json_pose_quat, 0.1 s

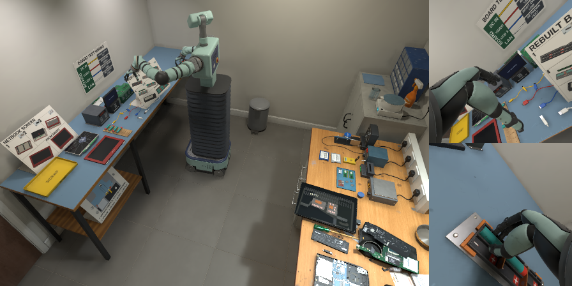R 439 -512 29, 0 -1 -100, 100 -7 0, 18, tips 12 23 104, 20 53 106, 5 53 105. L 479 343 343, 0 0 -100, -100 0 0, 81, tips 13 10 103, 18 -89 104, 3 -89 105. Base. Camera -569 1938 1413, 18 -69 -70, -97 -23 -2
{"right": {"position": [0.439, -0.512, 0.029], "rotation": [0.003, 0.732, 0.681, -0.006], "gripper": 0.018, "thumb": [0.012, 0.023, 0.104], "index": [0.020, 0.053, 0.106], "middle": [0.005, 0.053, 0.105]}, "left": {"position": [0.479, 0.343, 0.343], "rotation": [0.001, 0.707, -0.707, -0.001], "gripper": 0.081, "thumb": [0.013, 0.010, 0.103], "index": [0.018, -0.089, 0.104], "middle": [0.003, -0.089, 0.105]}, "base": [0.000, 0.000, 0.000]}

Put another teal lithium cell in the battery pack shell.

{"right": {"gripper": 0.021, "thumb": [0.012, 0.021, 0.104], "index": [0.020, 0.056, 0.106], "middle": [0.005, 0.055, 0.105]}, "left": {"rotation": [0.001, 0.707, -0.707, 0.000]}}
